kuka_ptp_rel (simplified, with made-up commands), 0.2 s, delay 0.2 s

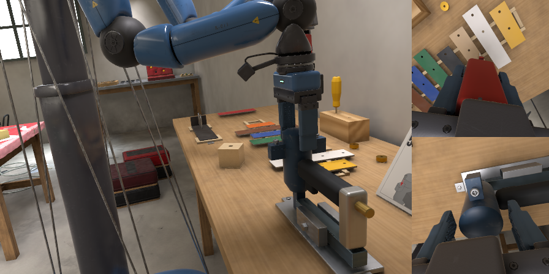R joints 2 11 88 0 -100 -24, 507 -234 153, 0 0 -100, 37 -93 0, 75. L joints -16 20 99 1 -112 -8, 543 83 278, 11 -5 -99, -41 -91 0, 46. Torso joints 845. Base. Camera 483 -848 328, -23 94 -25, 97 21 -11

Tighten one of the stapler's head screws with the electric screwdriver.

R: PTP_REL {A1 0.02, A2 0.01, A3 2.39, A4 0.00, A5 -2.39, A6 -0.03}
R: GRIP(75.9)
L: GRIP(36.4)
